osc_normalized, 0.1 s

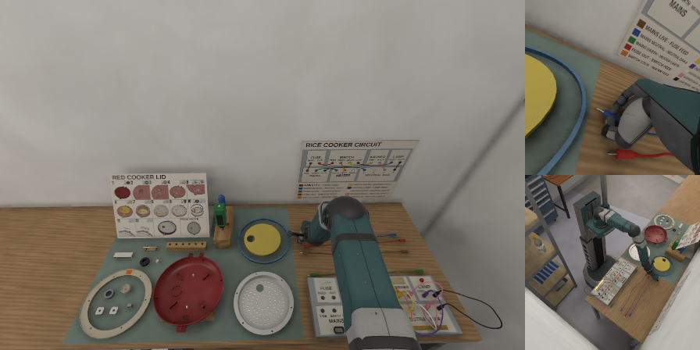R 689 78 -2, 5 23 -97, 98 -22 0, 0, tips 18 34 106, 19 55 108, 7 44 69. Base. Camera 24 182 959, 74 8 -66, 10 -99 0

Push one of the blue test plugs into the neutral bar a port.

[-0.001, 0.005, 0.000, 0.066, -0.023, -0.083, 0.99, 0.000, 0.000, 0.000, 0.000, 0.000, 0.000, 0.000, 0.000, 0.000, 0.000, 0.000, 0.000]
